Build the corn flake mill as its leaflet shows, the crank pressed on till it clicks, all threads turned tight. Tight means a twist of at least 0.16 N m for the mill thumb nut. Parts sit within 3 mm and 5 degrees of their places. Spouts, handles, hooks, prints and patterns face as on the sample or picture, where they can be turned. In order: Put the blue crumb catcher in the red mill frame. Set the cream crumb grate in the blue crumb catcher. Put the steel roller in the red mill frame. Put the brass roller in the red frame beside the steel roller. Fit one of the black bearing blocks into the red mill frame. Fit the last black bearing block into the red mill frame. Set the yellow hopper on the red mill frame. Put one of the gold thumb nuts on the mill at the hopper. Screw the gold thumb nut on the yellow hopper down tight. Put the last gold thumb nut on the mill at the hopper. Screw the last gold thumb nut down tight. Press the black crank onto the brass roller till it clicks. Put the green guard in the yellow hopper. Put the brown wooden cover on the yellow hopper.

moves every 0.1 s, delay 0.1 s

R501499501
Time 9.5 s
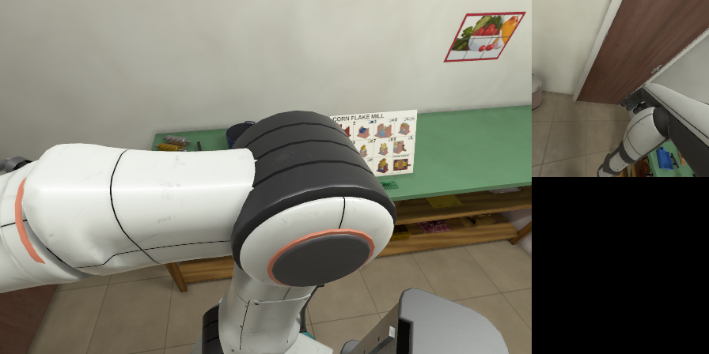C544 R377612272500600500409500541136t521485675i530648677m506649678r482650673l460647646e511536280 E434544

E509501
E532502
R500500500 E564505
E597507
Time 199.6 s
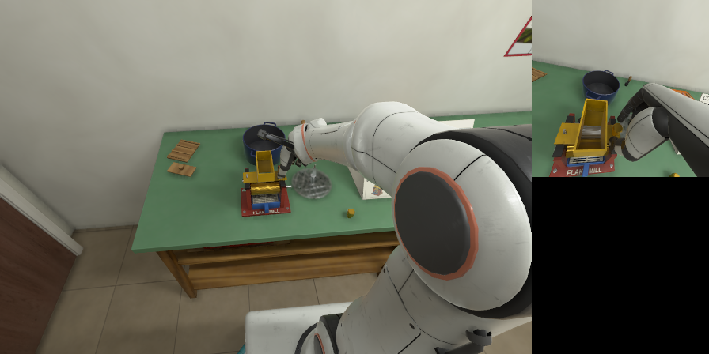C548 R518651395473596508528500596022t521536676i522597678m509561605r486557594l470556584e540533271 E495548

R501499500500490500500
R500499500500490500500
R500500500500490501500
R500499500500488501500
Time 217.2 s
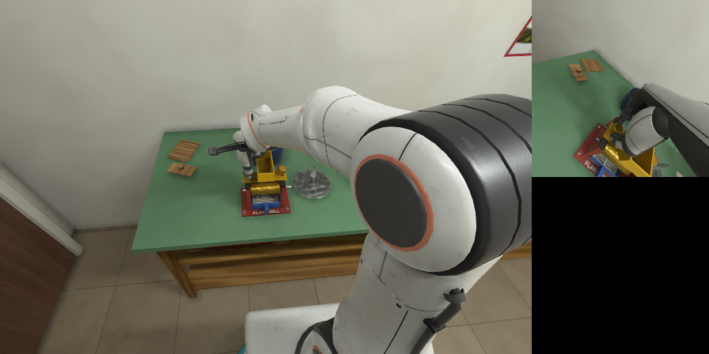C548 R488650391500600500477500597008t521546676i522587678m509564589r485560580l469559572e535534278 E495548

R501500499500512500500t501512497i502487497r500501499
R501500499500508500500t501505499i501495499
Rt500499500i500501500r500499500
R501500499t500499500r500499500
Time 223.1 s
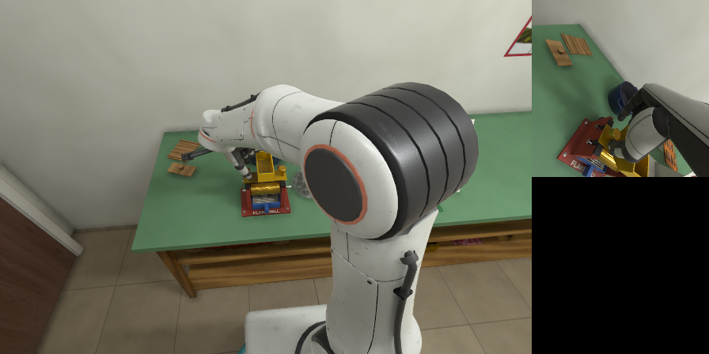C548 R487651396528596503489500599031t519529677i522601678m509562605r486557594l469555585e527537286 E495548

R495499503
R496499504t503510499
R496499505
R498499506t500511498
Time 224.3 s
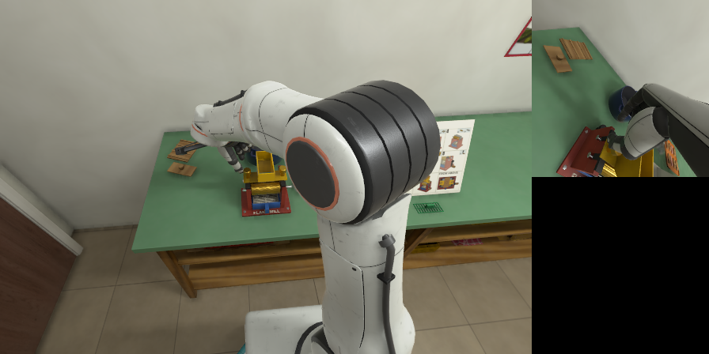C548 R483651401528596503490500599019t527541675i522601678m509562605r486557594l469555585e524539291 E495548

R489499481t491494500
R505498470t496491501
R525498470t498492501
R533499489t503495501
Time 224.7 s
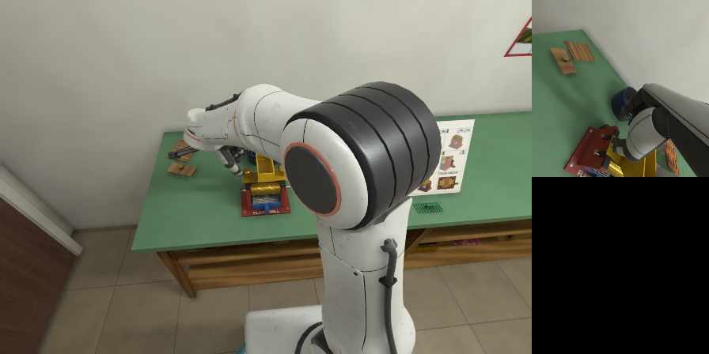C548 R482651394528596503489500599025t515534676i522601678m509562605r486557594l469555585e527537284 E495548

R528500509t506499501
R509500516
R492499510
R491499500
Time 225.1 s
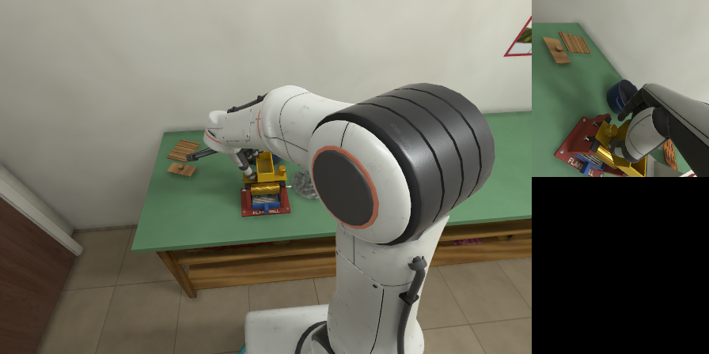C548 R489651396527596503489500599029t519531677i522601678m509562605r486557594l469555585e527537286 E495548

R495498495t504504500
R494498496
R492499500t505506499
R493499502t504506499
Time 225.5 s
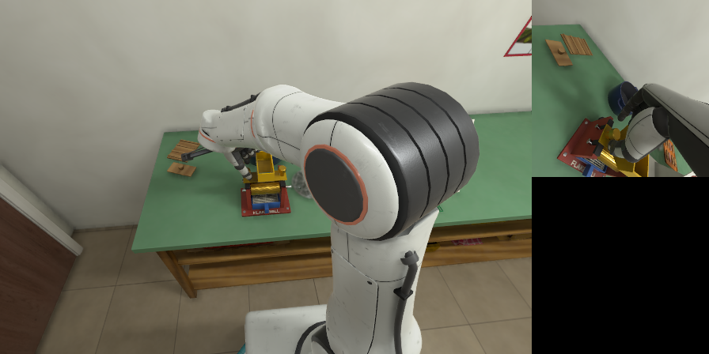C548 R487651395528596503489500599030t519529677i522601678m509562605r486557594l469555585e527537286 E495548

R495499503t504508499
R496499504t502509499
R496499506
R498499506t500511498
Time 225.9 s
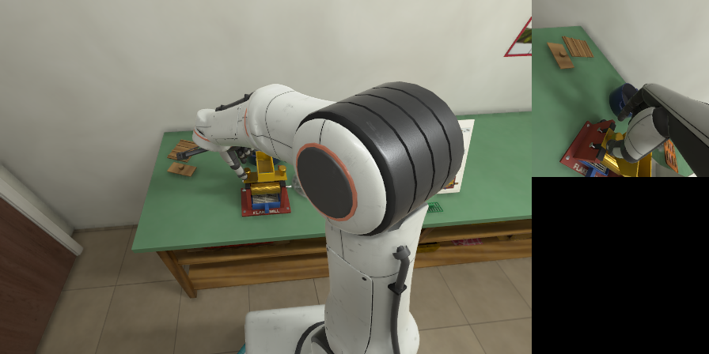C548 R484651396528596503489500599031t524528677i522601678m509562605r486557594l469555585e526538287 E495548

R500500505t498511498
Rt496511498
Rt494509499
Rt493506499
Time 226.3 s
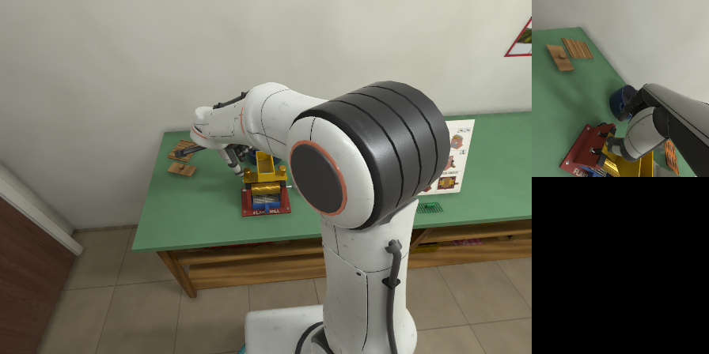C548 R483651398528596503490500599025t528535676i522601678m509562605r486557594l469555585e525538289 E495548

Rt491504499
Rt490501499
R503499502t488499500
R502499505t487498500
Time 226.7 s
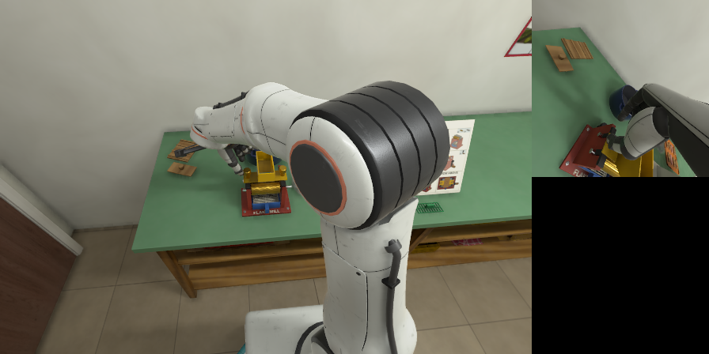C548 R483651398527596503490500599021t527539676i522601678m509562605r486557594l469555585e525538289 E495548

R503499505t487498500
R506499503t486499499
R505499504t486499499
R503499508t484500499
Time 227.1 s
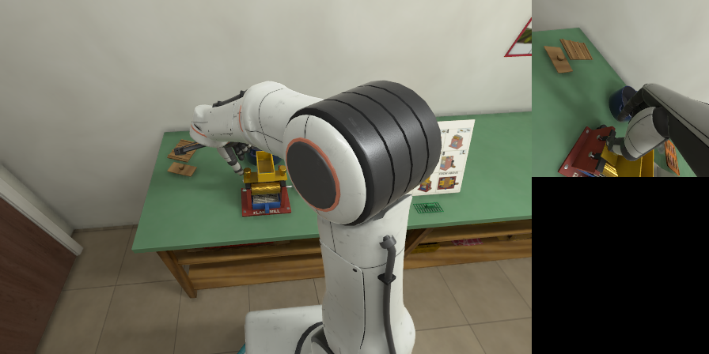C548 R482651400527596503490500600025t526534677i522601678m509562605r486557594l469555585e524539290 E495548

R498499503t484501498
R491499490t484502498
R497498476t487498499
R517498468t492495500
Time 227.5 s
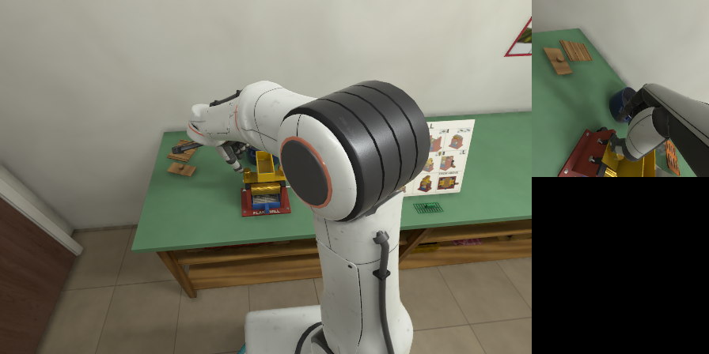C548 R480651400527596503490500600022t516538675i522601678m509562605r486557594l469555585e523539290 E495548

R532500477t495493501
R533500500t498495500
R518500514t509499501
R500499513t510501501
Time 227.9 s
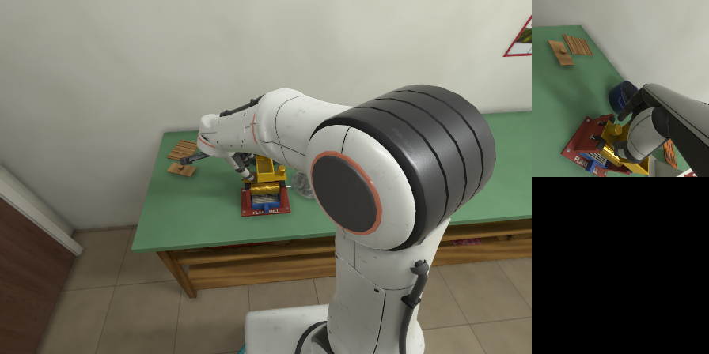C548 R489651393527596504489499599028t510532676i522601678m509562605r486557594l469555585e528536284 E495548

R491499505t508502501
R493499497
R495499495t507504500
R493499498t507506500
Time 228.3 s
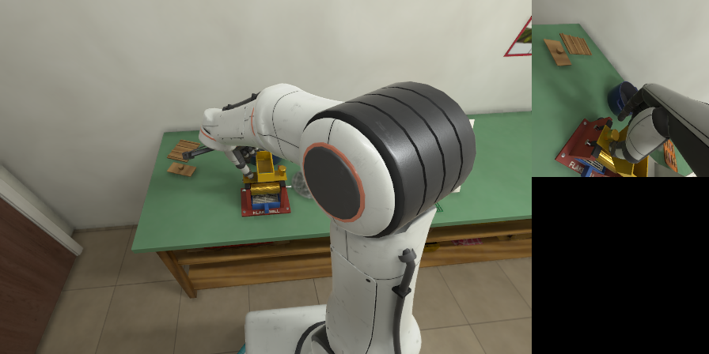C548 R487651396528596503489500599031t518529677i522601678m509562605r486557594l469555585e527537286 E495548

R492499501t506506499
R494500502t506508499
R497500503
R497500505t502509499
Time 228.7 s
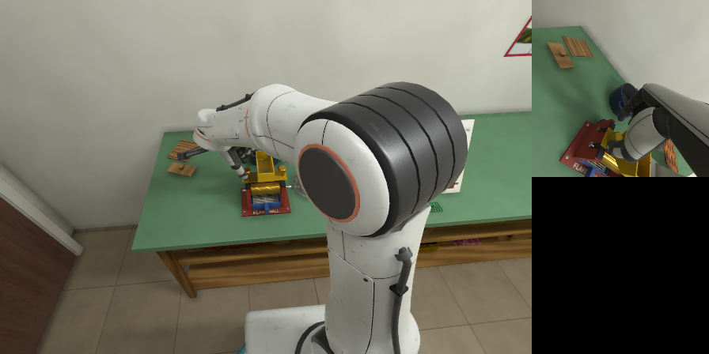C548 R485651396528596503489500599031t524529677i522601678m509562605r486557594l469555585e526538287 E495548

R497500506t500509499
R499500505t498510498
R501500505t496509498
R502500506t494507499
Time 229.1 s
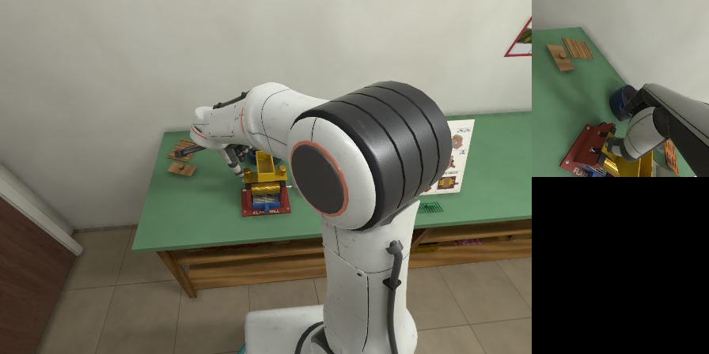C548 R483651398528596502489501599026t527534676i522601678m509562605r486557594l469555585e525538289 E495548

R502500506t493505499
R504500503t491503500
R504499503t490500500
R501499507t490497500
